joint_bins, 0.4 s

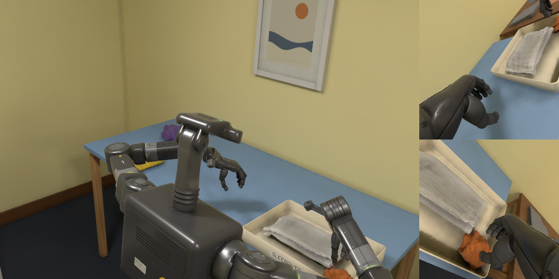R joints 75 48 -59 113 -127 97 -126, 504 -220 884, -14 -9 -99, 99 -4 -14, 42, tips 15 18 125, 21 75 125, 4 75 125, -12 76 121, -28 78 109. L joints 85 71 -73 111 82 -50 9, 524 269 923, 15 -9 -98, -83 52 -18, 44, tips 15 -17 124, 21 -76 125, 4 -76 125, -13 -76 122, -28 -79 110. Torso joints 209. Base. Camera -518 -651 1721, 64 66 -40, 72 -69 3

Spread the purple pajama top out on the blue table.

141 119 132 127 133 136 132 113 128 128 128 128 128 128 128 128 128 128 128 128 128 128 128 128 128 128 128 128 128 128 117 128 128 128 128 128 128 128 128 128 128 128 128 128 128 128 128 128 128 128
